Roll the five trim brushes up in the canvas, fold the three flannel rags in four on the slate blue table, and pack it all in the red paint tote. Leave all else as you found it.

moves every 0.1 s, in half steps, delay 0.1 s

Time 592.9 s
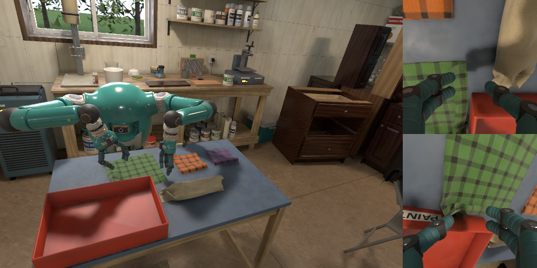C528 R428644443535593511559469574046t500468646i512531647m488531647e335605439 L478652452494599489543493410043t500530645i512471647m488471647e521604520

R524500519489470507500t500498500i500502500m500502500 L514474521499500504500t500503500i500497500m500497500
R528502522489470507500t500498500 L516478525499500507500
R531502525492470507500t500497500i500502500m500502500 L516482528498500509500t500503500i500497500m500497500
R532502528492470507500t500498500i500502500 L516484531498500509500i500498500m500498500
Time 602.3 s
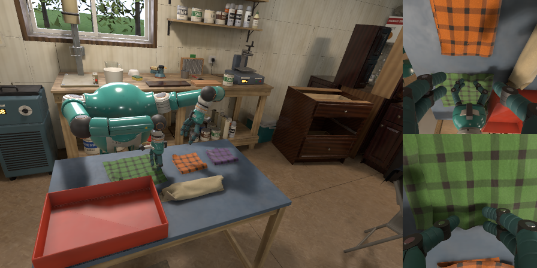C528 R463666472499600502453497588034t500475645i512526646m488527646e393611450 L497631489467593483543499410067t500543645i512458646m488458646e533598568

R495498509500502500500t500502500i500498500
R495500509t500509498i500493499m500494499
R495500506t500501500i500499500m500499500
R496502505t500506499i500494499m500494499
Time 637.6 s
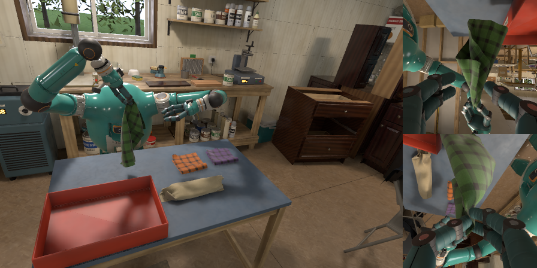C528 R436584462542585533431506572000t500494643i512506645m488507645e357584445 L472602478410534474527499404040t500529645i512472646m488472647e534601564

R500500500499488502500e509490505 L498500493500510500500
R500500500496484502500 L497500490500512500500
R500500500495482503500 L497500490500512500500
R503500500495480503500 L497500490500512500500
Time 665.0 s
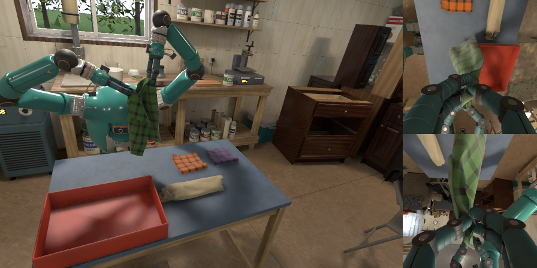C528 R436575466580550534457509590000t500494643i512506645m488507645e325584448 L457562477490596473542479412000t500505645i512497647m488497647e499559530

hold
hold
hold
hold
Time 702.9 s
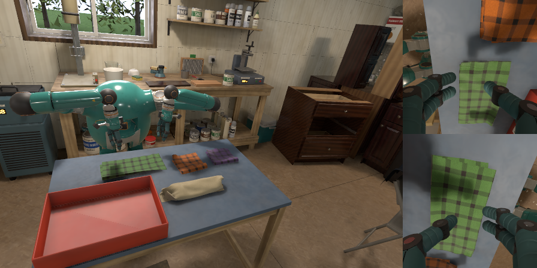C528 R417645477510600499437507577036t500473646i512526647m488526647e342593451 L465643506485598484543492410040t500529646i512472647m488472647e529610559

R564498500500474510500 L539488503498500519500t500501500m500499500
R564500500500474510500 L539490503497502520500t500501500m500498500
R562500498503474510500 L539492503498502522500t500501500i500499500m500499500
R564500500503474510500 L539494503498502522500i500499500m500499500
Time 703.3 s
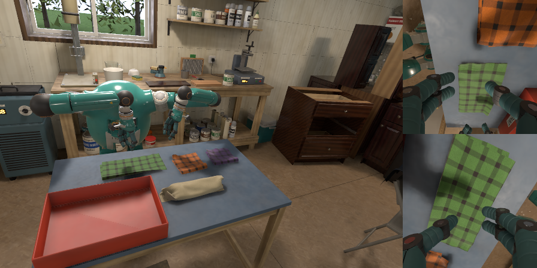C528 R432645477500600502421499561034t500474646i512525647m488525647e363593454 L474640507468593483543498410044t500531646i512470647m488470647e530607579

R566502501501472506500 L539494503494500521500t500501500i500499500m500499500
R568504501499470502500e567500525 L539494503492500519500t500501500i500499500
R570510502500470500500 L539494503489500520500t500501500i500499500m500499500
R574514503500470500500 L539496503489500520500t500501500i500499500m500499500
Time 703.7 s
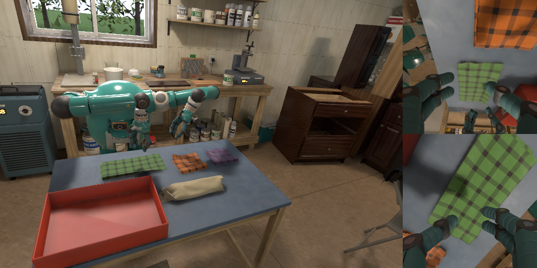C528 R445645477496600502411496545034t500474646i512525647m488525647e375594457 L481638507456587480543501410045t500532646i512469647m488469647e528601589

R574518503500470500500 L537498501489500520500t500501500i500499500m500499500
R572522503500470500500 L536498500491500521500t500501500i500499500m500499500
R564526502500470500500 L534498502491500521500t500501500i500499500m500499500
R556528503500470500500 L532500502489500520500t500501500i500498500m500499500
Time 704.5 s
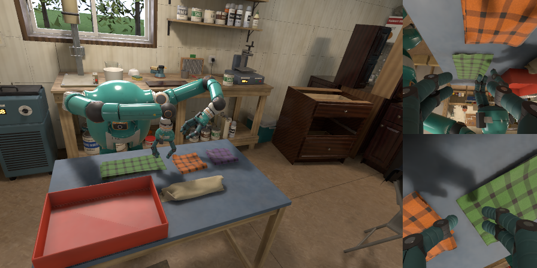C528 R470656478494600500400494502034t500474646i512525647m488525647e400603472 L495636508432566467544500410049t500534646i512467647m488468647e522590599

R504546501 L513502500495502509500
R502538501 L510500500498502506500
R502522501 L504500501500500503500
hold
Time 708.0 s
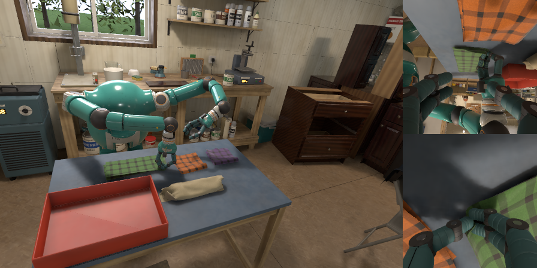C528 R473671478494600500400494499000t500496639i512507642m488507642e402611473 L498636507427559465543500410049t500534646i512467647m488468647e523592599

R504502501i500497500
R504502501t500503500i500496499m500495499
R504502501i500496499e503514502
R504504501t500505498i500494498m500493498e506526502
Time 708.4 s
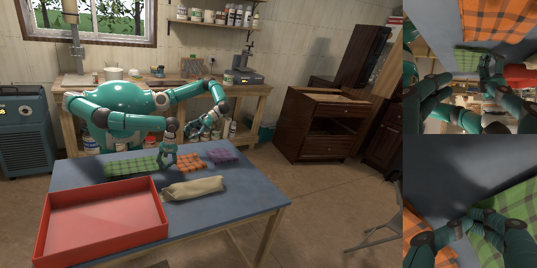C528 R474671478493600500400493499000t500496641i512507644m488507644e404612474 L498636508427559465543500410049t500534646i512467647m488468647e523592599

R504504498t500509496i500491496m500490496
Rt500508497i500491497m500491497
R501504498t500507497i500493497
Rt500509496i500491497m500490496
Rt500511494i500489496m500487495
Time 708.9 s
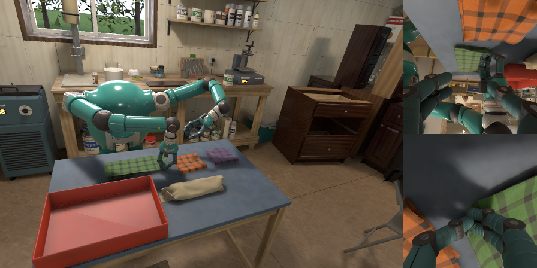C528 R475671478493600500400493499000t500497641i512505643m488507644e405614475 L498636508427559465543500410049t500534646i512467647m488468647e523592599

Rt500512494
Ri500489495m500487494
Rt500513493m500486494
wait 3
R500500500500502500500t500511494i500493497m500488495
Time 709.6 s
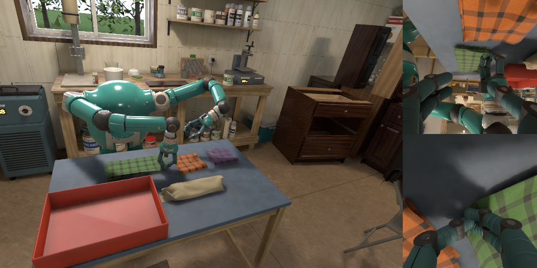C528 R475671477493600500400493499000t500498641i512501643m488506644e405614475 L498636508427559465543500410049t500534646i512467647m488468647e523592599

R500496500t500502499i500501500m500496498
R500494500500500500500t500491503i500510503m500505501
R499494502500498500500t500488504i500512504m500508502
R496496502t500483504i500517503m500512502
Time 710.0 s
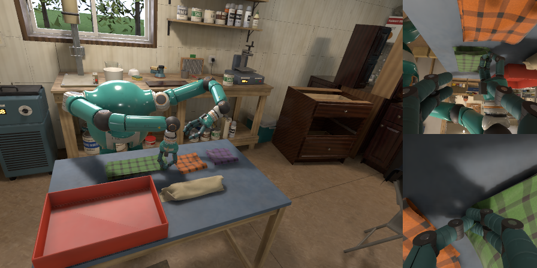C528 R475670478492600500400492499000t500494642i512505644m488508645e405614475 L498636507427559465543500410049t500534646i512467647m488468647e523592599

R494498501t500490502i500512502m500508501
R496496499t500492501i500509501m500508501
R497490500i500504500m500504500
R499482502t500495500i500504500m500505500
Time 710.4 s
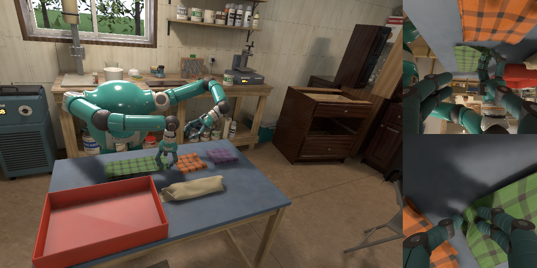C528 R474669478493600500400493499022t500480646i512519647m488519647e404613474 L498636507427559465543500410049t500534646i512467647m488468647e523592599

R500476500
R500468500t500496500i500504500m500505500
R498464499t500497500
R498474499500506500500
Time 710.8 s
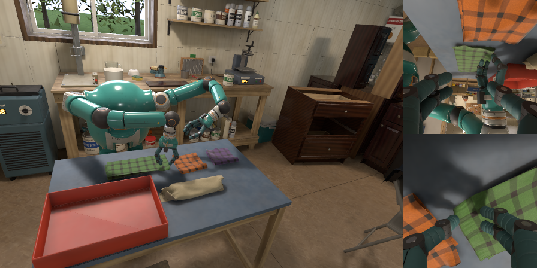C528 R474663478493600500400493499031t500475646i512523647m488523647e404611474 L498636507427559465543500410049t500534646i512467647m488468647e523592599

R498490499500514500500
R498498499500524500500i500501500
R498500499500530500500
R498498499500534500500
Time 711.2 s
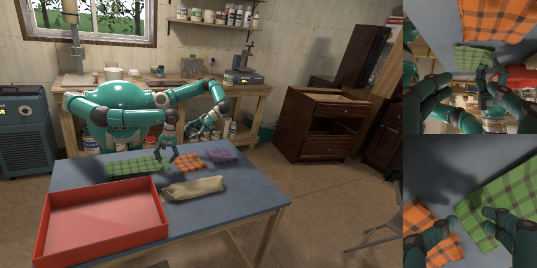C528 R473661478493600501401493512033t500474646i512525647m488525647e403609474 L498636507427559465543500410049t500534646i512467647m488468647e523592599

R498498499498534499500
R497498498498534499500
R497498498500534500500
R498498499500532500500
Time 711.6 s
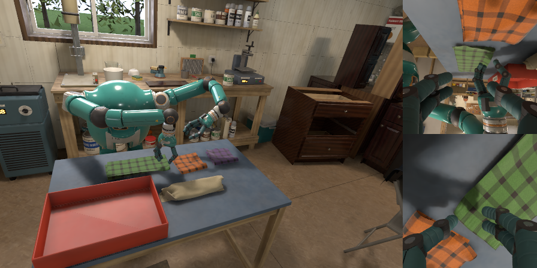C528 R473660477494600502407493537034t500474646i512525647m488525647e403609473 L498636508427559465543500410049t500534646i512467647m488468647e523592599

R498498499500532500500
R498498499498534499500
R498498499498534499500t500499500i500501500m500501500e494490495
R498498499500532500500 Le502504501
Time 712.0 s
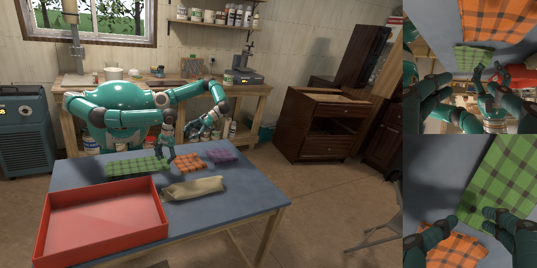C528 R472660477495600503419494559034t500474646i512525647m488525647e402610472 L498636507427559465543500410049t500534646i512467647m488468647e523592599

R498496499500532500500
R497498498500534500500
R497496498498534499500
R497498500498532499500
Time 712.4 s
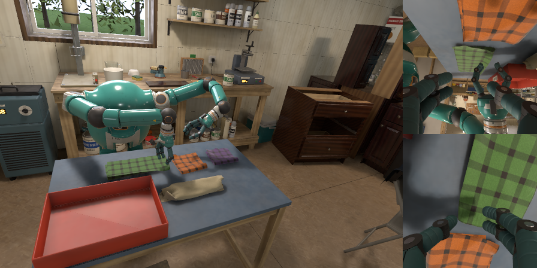C528 R472659476496600504439494579035t500473646i512526647m488526647e400609471 L498636507427559465543500410049t500534646i512467647m488468647e523592599

R498498499500532500500
R498498499500526500500
R498500499500518500500
R500500500500510500500
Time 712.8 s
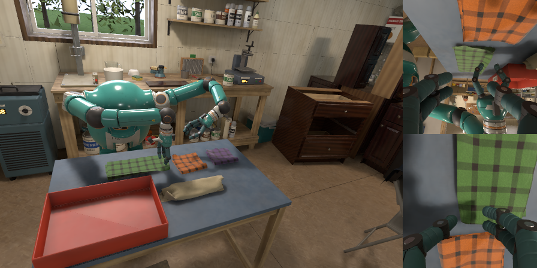C528 R472659476497600505454494589035t500473646i512526647m488526647e399609470 L498636508427559465543500410049t500534646i512467647m488468647e523592599

hold
hold
hold
R501506498t500501500i500499500m500499500
R504512495t500503500i500496500m500496500
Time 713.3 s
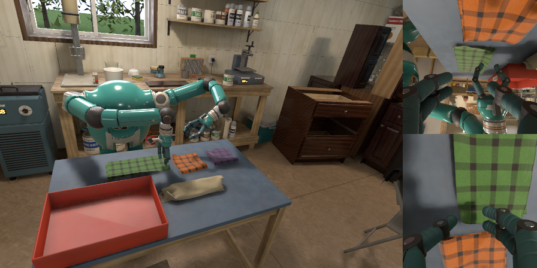C528 R472659476497600505457494590035t500473646i512526647m488526647e399609470 L498636508427559465543500410049t500534646i512467647m488468647e523592599

R508518493t500506499i500495499m500495499
R509522492t500503500i500497500m500497500
R509524492t500504499i500496499m500496499
R509522495t500510497i500492498m500492498
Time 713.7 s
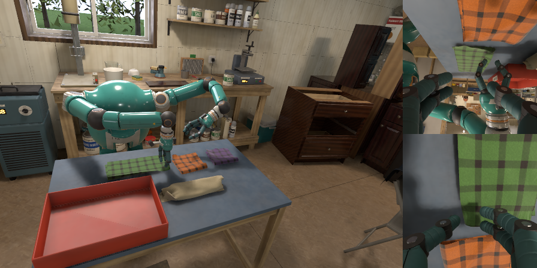C528 R473663475497600505457494590027t500478645i512522646m488522646e400611471 L498636508427559465543500410049t500534646i512467647m488468647e523592599

R507520495t500503500i500498500m500498500
R504518495t500508497i500494498m500494498
R502516497t500496502i500502501m500502501
R503514500
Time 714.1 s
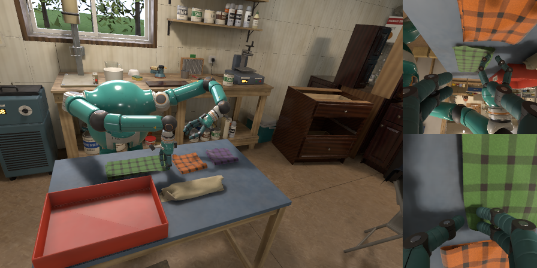C528 R474667474497600505457494590014t500485643i512516645m488516645e402613472 L498636508427559465543500410049t500534646i512467647m488468647e523592599

R502512501
R500510500
R500508500
R500506500
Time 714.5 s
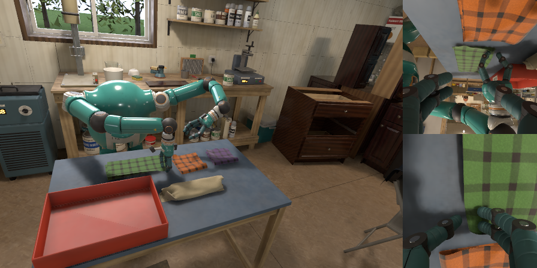C528 R475670474497600505457494590022t500480646i512519646m488519646e402615472 L498636508427559465543500410049t500534646i512467647m488468647e523592599

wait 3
R500502500
hold
R500504500
hold
hold
R500504497t500502499i500499500m500499500
Rt500507498i500495499m500495499
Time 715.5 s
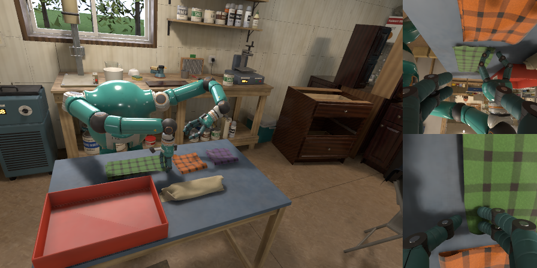C528 R475670474498600505457495590021t500480645i512519646m488519646e402615472 L498636508427559465543500410049t500534646i512467647m488468647e523592599

R501506496502500501500t500514495i500490497m500490497
R502504497t500514494i500489496m500489496
R504502495502500501500t500516493i500487495m500487495
R502502494t500494505i500503503m500503503
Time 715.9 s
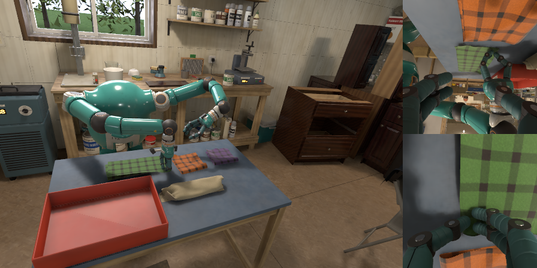C528 R475671473497600506457493590000t500496639i512507643m488508642e403616473 L498636508427559465543500410049t500534646i512467647m488468647e523592599

R501500496503500500500t500491505i500506503m500506503
R501500496t500499502i500499501m500499501
Rt500496502i500502501m500503502
Rt500501500i500498499m500499500
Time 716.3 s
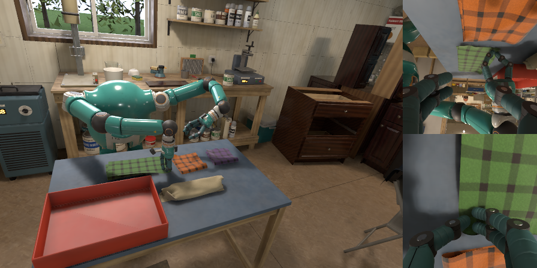C528 R475671472497600507457492590000t500493643i512510645m488510645e403616473 L498636508427559465543500410049t500534646i512467647m488468647e523592599

Rt500506497i500494498m500495498
R500504500t500514493i500488495m500489495
Rt500515492i500487495m500487495
Rt500512494
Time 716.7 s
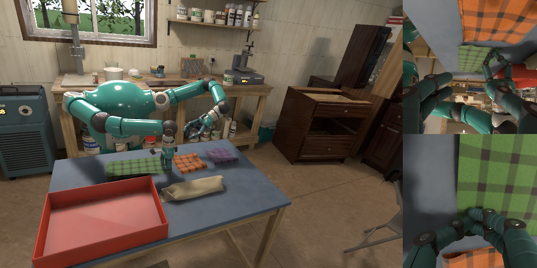C528 R475671472497600507457492590000t500498640i512505643m488506643e403616473 L498636508427559465543500410049t500534646i512467647m488468647e523592599

R501500498t500511494i500490495m500490496
Rt500495505i500502503m500502503
hold
Rt500497504i500500503m500501503
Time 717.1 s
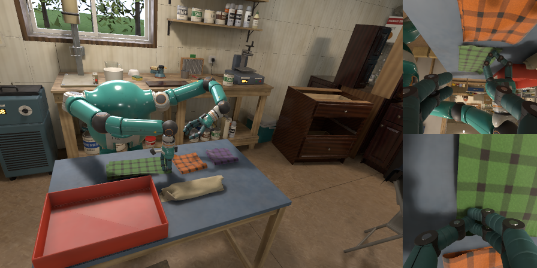C528 R476671472497600507457492590000t500497643i512505645m488505644e403616473 L498636508427559465543500410049t500534646i512467647m488468647e523592599

Rt500500502i500498501m500499502
Rt500501502i500496501m500498502
Rt500502501i500495500m500497501
Rm500496501
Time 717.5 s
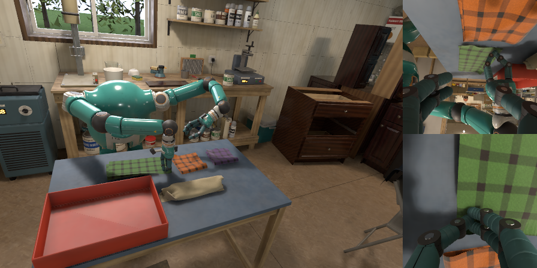C528 R476670472497600507457492590000t500497645i512504647m488504647e403616473 L498636508427559465543500410049t500534646i512467647m488468647e523592599

R500502500t500508496i500492496m500493497
R500496500t500513493i500488494m500490495
R500488500t500508495i500493496m500494496
R500480500t500501498i500498498m500499498e502484501
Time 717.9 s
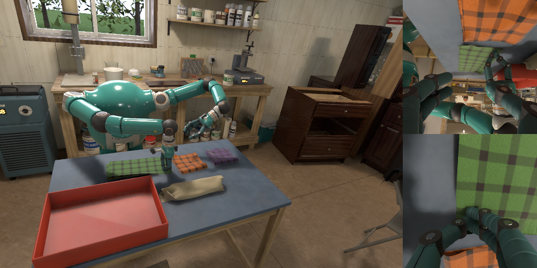C528 R476669472497600507457492590000t500498645i512503647m488503647e403615473 L498636507427559465543500410049t500534646i512467647m488468647e523592599

R500484500t500489501i500508500m500508500e502486501 L500500500
R500492500t500494501i500504500m500503500e502488501
R500496500t500488501i500510500m500510500e500496500
R501496498498500499500t500496500i500504500m500504500
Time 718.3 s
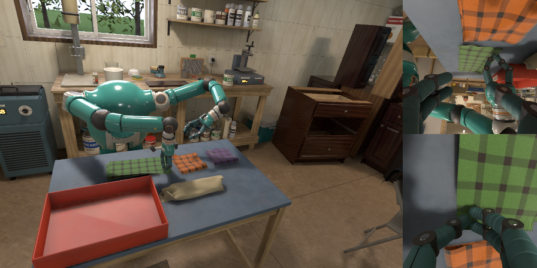C528 R476667472497600507457492590000t500491645i512508647m488507646e403613473 L499636507427559465543500410049t500534646i512467647m488468647e523592599

R500498500t500492500i500508500m500509500
R500494500t500496500i500504500m500504500
R500496500t500493500i500507500m500507500
R501496498t500496500i500504500m500504500
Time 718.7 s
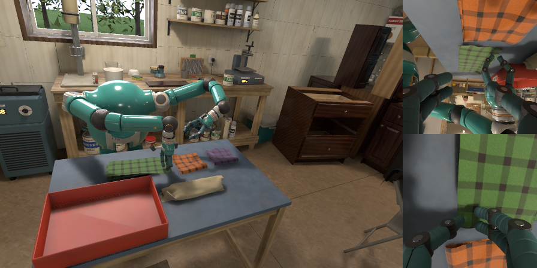C528 R476666472497600506457493590014t500483645i512515647m488515646e403612473 L498636507427559465543500410049t500534646i512467647m488468647e523593599

Rt500494500i500506500m500506500
R502496501497500500500
Rt500495500i500506500m500506500
R500496500
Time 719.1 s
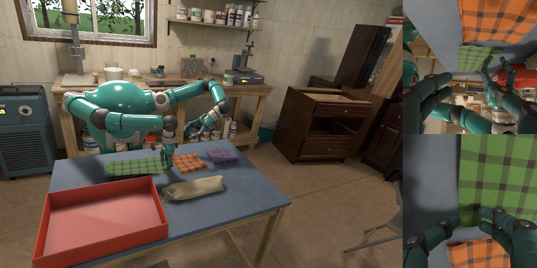C528 R476665472497600505457494590026t500477645i512521647m488521646e403612473 L498636507427559465543500410049t500534646i512467647m488468647e523593599

Rt500495500i500505500m500505500
R500496500i500504500
R500498500
hold
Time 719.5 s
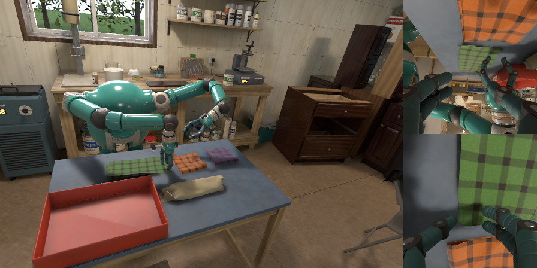C528 R476664472497600505457494590037t500472645i512526647m488526646e403611474 L498636507427559465543500410049t500534646i512467647m488468647e523593599

hold
R500508500500508500500
R501516498500514500500
R501518498500512500500
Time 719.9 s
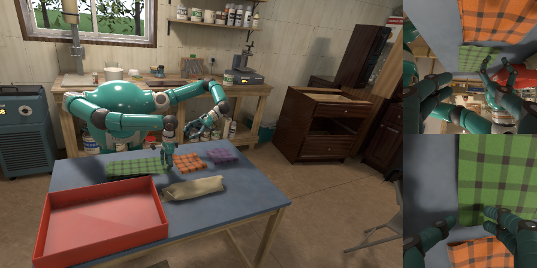C528 R476666472497600505460494591038t500472645i512527647m488527646e403612473 L498636507427559465543500410049t500534646i512467647m488468647e523593599

R500516500
R500514500
R500512500
R500510500
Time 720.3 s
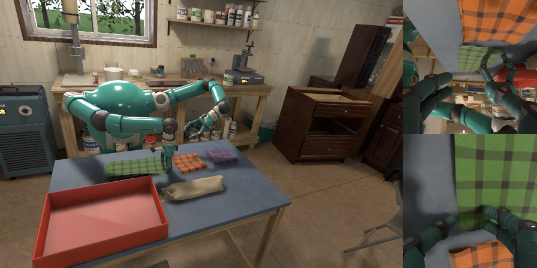C528 R476669472498600505463494593038t500472645i512527647m488527646e403614473 L498636507427559465543500410049t500534646i512467647m488468647e523593599

R500506500
hold
hold
R500502500
hold
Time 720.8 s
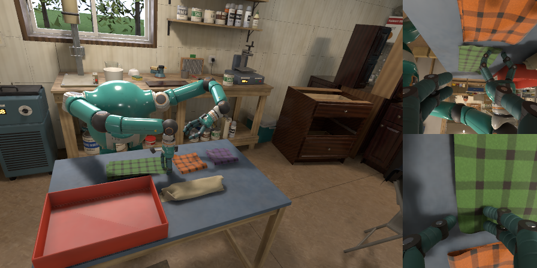C528 R476670472498600505463494593038t500472645i512527647m488527646e403615473 L498636507427559465543500410049t500534646i512467647m488468647e523593599

R500502500
hold
hold
R500504500
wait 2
R501506498
R500506497503500500500t500504499i500496499m500497499
R501506496t500511497i500491498m500491498
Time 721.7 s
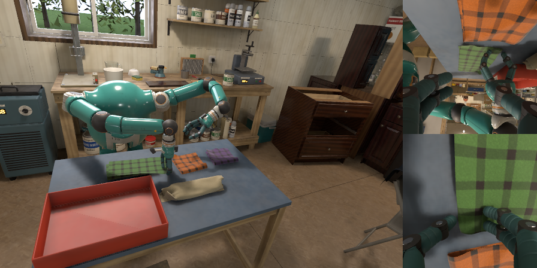C528 R476670471498600505463494593037t500473645i512527647m488527646e403615473 L498636508427559465543500410049t500534646i512467647m488468647e523593599

R501506496t500513497i500489498m500490498
R501506498502500501500t500518494i500486496m500486496
R502504497502500501500t500518493i500485495m500485495
R502502497t500514495i500487496m500487496
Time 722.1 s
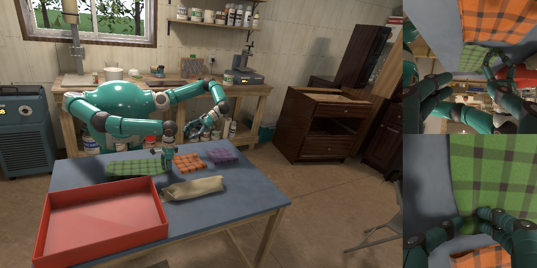C528 R476671471498600506463493593014t500486642i512517644m488517644e403615473 L498636508427559465543500410049t500534646i512467647m488468647e523593599

R501500496502500501500t500507499m500492499
R501500496t500502501i500496500m500496500
R501500496t500501501i500497500m500496500
R502502494t500500501i500498500m500497500
